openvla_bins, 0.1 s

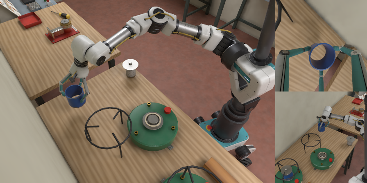R -311 15 1027, -32 67 67, -72 -63 30, 85, tips 0 -49 199, 42 25 199, -41 24 199. Base. Camera 938, -1 -63 -78

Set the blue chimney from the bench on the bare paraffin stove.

141 123 115 127 126 124 102 128 128 128 128 128 128 128 128 128 128 128 128
